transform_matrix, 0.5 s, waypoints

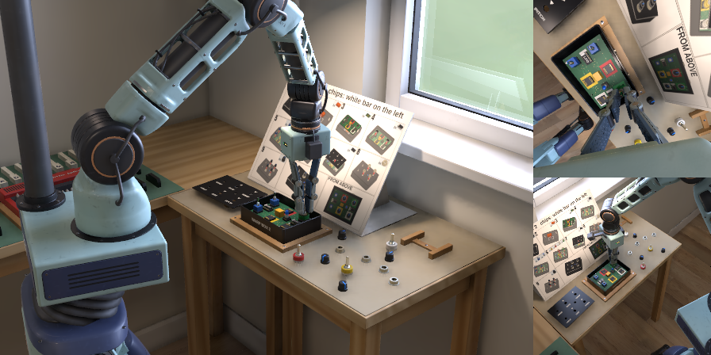R 491 209 875, 1 1 -100, 100 4 1, 12. Base. Camera -163 -1256 1650, 33 85 -41, 93 -36 0
matrix: -0.043 0.999 0.007 0.491 0.999 0.042 0.006 0.209 0.006 0.007 -1.000 0.875; gripper: 0.012
base: 0.000 0.000 0.000

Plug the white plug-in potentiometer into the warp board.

matrix: -0.043 0.999 0.007 0.499 0.999 0.043 0.003 0.195 0.003 0.007 -1.000 0.905; gripper: 0.017
